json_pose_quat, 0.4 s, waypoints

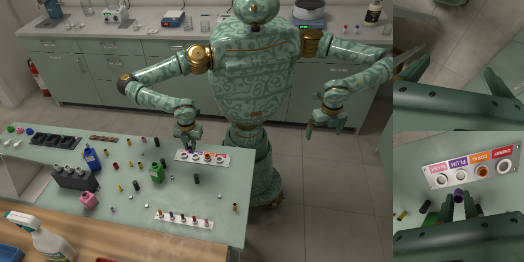R 327 -332 97, 0 -1 -100, 35 94 -1, 20. L 399 198 132, 0 0 -100, 0 100 0, 110. Base. Camera 1125 -323 952, -72 2 -69, 12 99 -9
{"right": {"position": [0.327, -0.332, 0.097], "rotation": [0.000, 0.178, 0.984, -0.004], "gripper": 0.020}, "left": {"position": [0.399, 0.198, 0.132], "rotation": [0.001, 0.000, -1.000, 0.000], "gripper": 0.110}, "base": [0.000, 0.000, 0.000]}

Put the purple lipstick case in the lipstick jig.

{"right": {"position": [0.312, -0.315, 0.058], "rotation": [-0.001, 0.179, 0.984, -0.001], "gripper": 0.015}}
